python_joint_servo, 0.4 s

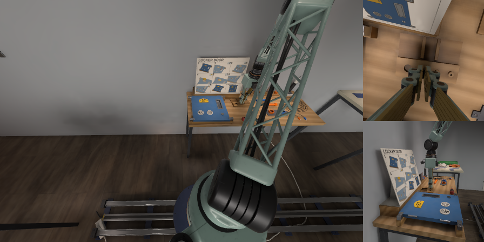R joints 55 52 91 0 37 -32, 525 -698 52, -1 0 -100, -38 -92 0, 4. Torso joints 149. Base. Camera 48 174 774, 56 -30 -77, -47 -88 0
arm.servo_j([0.952, 0.909, 1.594, -0.009, 0.640, -0.551])
arm.gripper.move(0.004)
torso.move(0.149)
base.move(0.000, 0.000, 0.000)

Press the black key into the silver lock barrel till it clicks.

arm.servo_j([0.952, 0.902, 1.595, -0.009, 0.646, -0.551])
arm.gripper.move(0.000)
